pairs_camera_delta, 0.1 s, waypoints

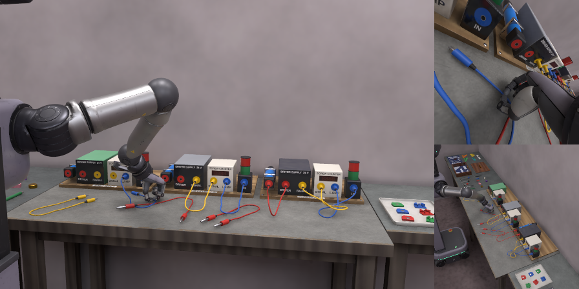R -210 191 1487, -2 98 19, 74 -12 66, 0, tips 15 32 91, 16 43 92, 5 38 53, -8 36 47. Base. Camera 469, 1 -98 -19

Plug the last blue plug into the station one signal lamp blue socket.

position x=+20 y=+7 z=-31 rotation rx=-0.2 ry=+2.5 rz=+0.3 grip=+1 thumb thumb_x=+1 thumb_y=+10 thumb_z=-5 index index_x=+1 index_y=-11 index_z=-7 middle middle_x=+0 middle_y=-1 middle_z=+1 ring ring_x=+0 ring_y=+0 ring_z=+0 | base forward=+0 left=+1 turn_left=+0.0
